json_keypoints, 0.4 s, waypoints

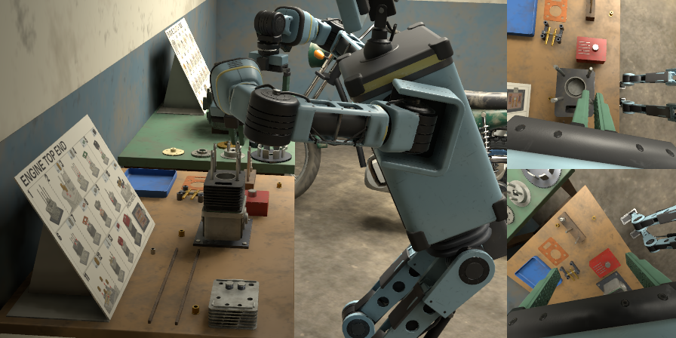R 389 -328 316, 0 0 -100, -90 43 -1, 110. L 448 17 269, -8 -45 -89, -99 17 0, 10. Base. Camera 333 1694 760, 4 -95 -32, -100 -5 3
{"right": {"points": [388.4, -327.8, 436.4, 447.4, -356.4, 316.7, 330.5, -300.0, 316.1]}, "left": {"points": [457.0, 70.5, 375.7, 432.9, 19.2, 268.9, 462.6, 14.0, 269.0]}, "base": [0.0, 0.0, 0.000]}

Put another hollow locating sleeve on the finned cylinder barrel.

{"right": {"points": [388.3, -327.5, 437.7, 447.8, -355.2, 318.0, 330.0, -300.5, 317.3]}, "left": {"points": [456.4, 72.4, 370.5, 437.3, 20.1, 263.8, 457.0, 16.6, 263.9]}, "base": [0.0, 0.2, 0.000]}
